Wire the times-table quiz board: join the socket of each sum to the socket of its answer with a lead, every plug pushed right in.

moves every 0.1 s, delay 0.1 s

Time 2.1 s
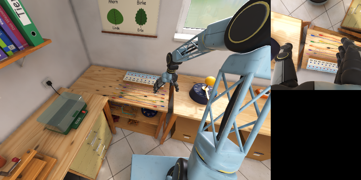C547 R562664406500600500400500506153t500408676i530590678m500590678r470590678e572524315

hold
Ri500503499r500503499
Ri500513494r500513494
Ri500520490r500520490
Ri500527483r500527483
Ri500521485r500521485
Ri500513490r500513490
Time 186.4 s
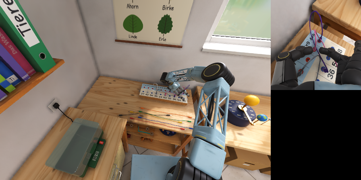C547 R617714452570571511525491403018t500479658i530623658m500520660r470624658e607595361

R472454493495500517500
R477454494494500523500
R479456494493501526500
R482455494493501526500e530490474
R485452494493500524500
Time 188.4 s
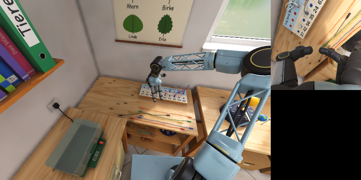C547 R533674416494598516530517406018t500478658i530625657m500519660r470625657e619563335

R473536488492511523500
R481540491490513524500
R487542493488514524500
R494541496488514523500e533562500
R497539498489514521500e531562496
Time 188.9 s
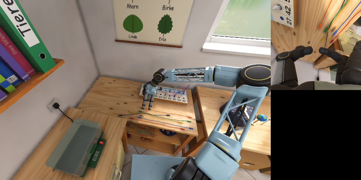C547 R519693410459591507503509401018t500478658i530625657m500519660r470625657e633588339

R500537500490514519500e530564492
R501536500490513518500
R502531501492511515500
R501523500494508511500
R501513500497505507500
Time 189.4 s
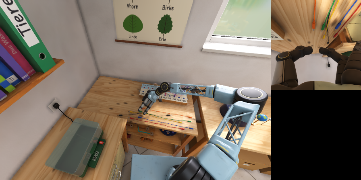C547 R517711409433574505480488403018t500478658i530625657m500519660r470625657e646619336

hold
hold
hold
hold
hold
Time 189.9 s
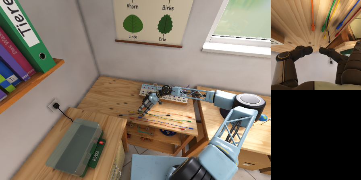C547 R518714409429570506477485404018t500478658i530625657m500519660r470625657e649626334

hold
R501508499
R502517499
R503527499
R503532500
R501533500
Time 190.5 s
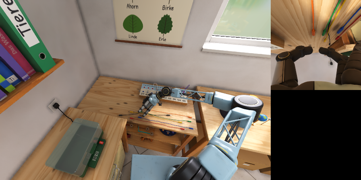C547 R518720409429570506477485404018t500478658i530625657m500519660r470625657e649630334

R499532500
R497524499
R497515499
R498507500
hold
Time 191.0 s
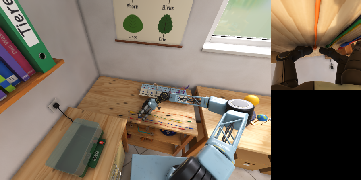C547 R518734409428570506477485404018t500479658i530625657m500519660r470625657e647639335

hold
R500500500t500502501m500497500
R499499500t500504501m500495500
R499499500
Rt500504500m500495500
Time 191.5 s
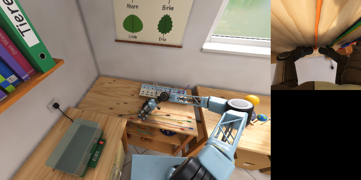C547 R518734409429570506477485404013t500481658i530625657m500517660r470625657e647639336

Rt500504500m500495500
Rt500504500m500495500
R500500500t500501500m500499500
Rt500504497i500498502m500492495r500497503
Rt500509493i500495505m500483489r500493506
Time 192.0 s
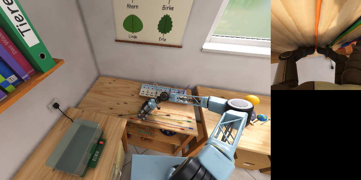C547 R517734409429570506477485404005t500485659i530625657m500513661r470625657e647639336

Rt500513491i500491508m500477484r500493506
Ri500492507r500492506
Rt500514491i500492506m500476484r500492506
Rt500515491i500492506r500492506
Rr500492505
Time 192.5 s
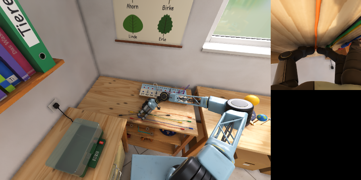C547 R517734409429570506477485404005t500485658i530617664m500512660r470616664e647639336

Rt500515490i500495503r500492505
Rm500476484r500493504
Ri500496503r500492504
R500493500
R500484501502500499500r500494503
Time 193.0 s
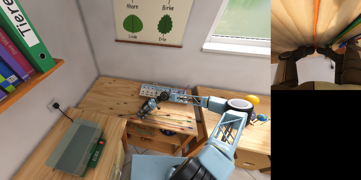C547 R517734409429570505477483404005t500484659i530610669m500512660r470603673e647639336

R499474501505497494500r500494503e499473503
R499468501508492488500e493460508
R499466502511488483500e486453513
R500466505514485478500e482456515
R503467509515485476500e481461514
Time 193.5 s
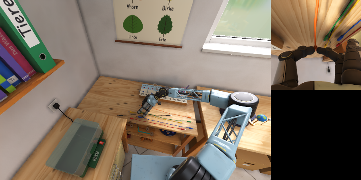C547 R518721410439579506485497401005t500484659i530608670m500512660r470595676e645624339

R504469512515486476500e474452516
R507472516515487475500e466442517
R509474521516487474500
R512478526515488474500
R515482530514490474500
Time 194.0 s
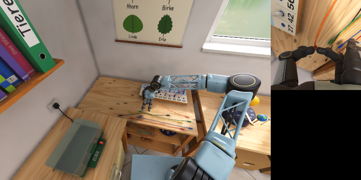C547 R522706417475595520516524404004t500484659i530608670m500512660r470595677e631598346

R517487535512492473500
R518491538511493473500
R519494541509495473500e450483521
R521498542506498473500e449495524
R521502544503501473500e446505528
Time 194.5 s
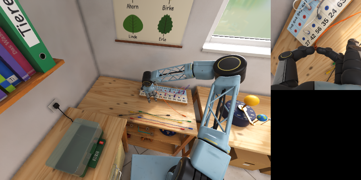C547 R531700436514592538543529414004t500484659i530608670m500512660r470595677e608581355

R521505546500504474500e444514530
R521509546498508476500e444524530
R520513543497511479500e446534529
R517516539496513483500
R513520533496514487500
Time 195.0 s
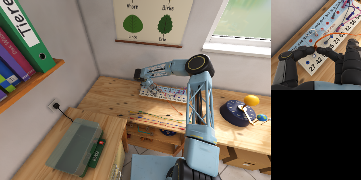C547 R543703458553578533543508410004t500484659i530608670m500512660r470595677e581590370

R510524527496514490500
R507525519497510493500
R504523512499506496500
R503515505500503498500
hold
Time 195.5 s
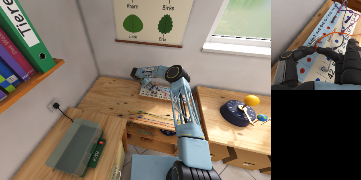C547 R549714471569571515525496403004t500484659i530608670m500512660r470594677e563611378

hold
hold
hold
hold
Ri500505496r500514493
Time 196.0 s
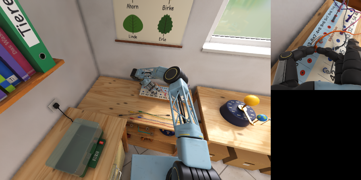C547 R549716471570570514524496403004t500484659i530608670m500512660r470594677e562613379

hold
Ri500505496r500514492
Rr500513491
Rr500512491
Rr500511491
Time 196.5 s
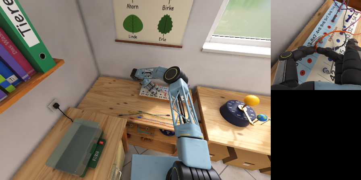C547 R549716471570570515524496403004t500484659i530609670m500512660r470614666e562613379

Rr500510492
Rr500507494
hold
hold
R500500500500500499500
R500502500500500498500
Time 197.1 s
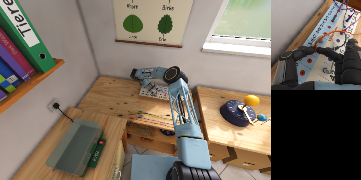C547 R549716471570570514524496403004t500484659i530609670m500512660r470626655e562613379

R500504499501500498500
R500504499501501498500
R500503499
R499504499500500499500
R500504499
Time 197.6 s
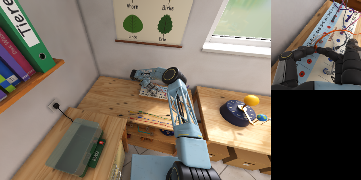C547 R549717471572568514523496403004t500484659i530609670m500512660r470626655e560615379

R500504499
R500503500
R500503500
hold
R500502499
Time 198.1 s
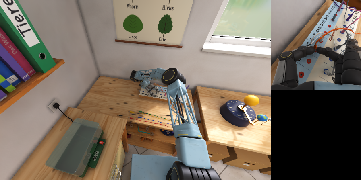C547 R549719471572568515524496403004t500484659i530609670m500512660r470626655e560616380

R500502499
hold
R500502499
R501502498
R501503499
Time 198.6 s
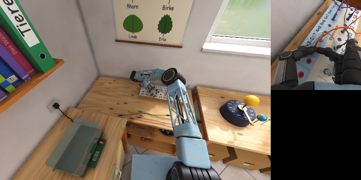C547 R549720471572568515524496403004t500484659i530609670m500512661r470626655e560616380

R501504499
R500505499
R500505499
R500503500
hold
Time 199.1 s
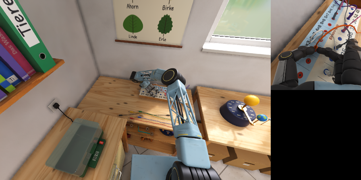C547 R549721470572568515524496403004t500485658i530609670m500512661r470626655e560617380

hold
Rt500498500i500512491m500503499r500498501
Rt500494500m500507499
Rm500508499
Ri500505496m500505500
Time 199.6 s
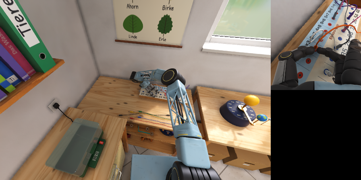C547 R549721470572568515524496403007t500483658i530617664m500514660r470624657e559617380

Rt500499500i500505495m500501500
Rm500499500
R502497500499500500500i500504496
R503493500498500501500i500503497
R505490501497499502500i500503497
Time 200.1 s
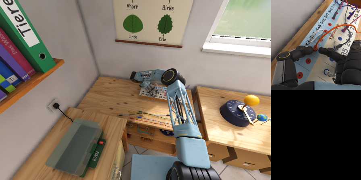C547 R549721470572568514524495403015t500480658i530620661m500518660r470624657e560617380

R506489501496499502500
R505492501i500503497
Ri500506494
R501500500499500500500
hold
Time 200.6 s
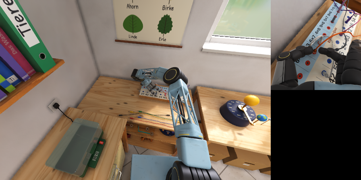C547 R551717471570570512525492403015t500480658i530618663m500518660r470624657e562614379

hold
Rt500503500m500497500
Rt500505500m500495500
Rt500505500
Rt500504500m500495500
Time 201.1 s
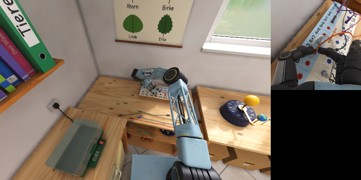C547 R551717471570570512525491404009t500483658i530619662m500515660r470624657e562615379

Rt500504500m500495500
Rt500499500m500499500
Rt500505497i500504496m500492496r500499501
Rt500511493i500501499m500484490r500497503
Rt500516490i500497502m500477485r500494505
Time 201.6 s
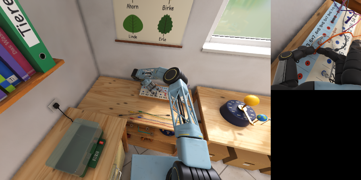C547 R551717471570570512525491404004t500484659i530618663m500511660r470624657e562615379

Ri500495504r500492506
R500501499t500516490i500495503r500492506
R500504499t500516490i500497502m500481488r500492506
R500506499r500492505
R500509499i500501499r500492505
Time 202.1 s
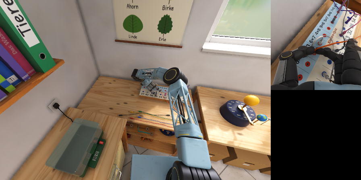C547 R552718471571570512525492403000t500486658i530607671m500507658r470613666e562615379

R500511499r500492505
R500511500
R500512500r500494504
R500509500i500504497r500494504
R500510499r500493504
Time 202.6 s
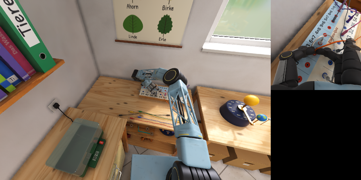C547 R552720472571570512524492403000t500486658i530604673m500508657r470602672e562617380

Rr500493503
hold
hold
R499505500t500513492m500482491r500502499
R499500500t500506496i500513491m500492497r500512494
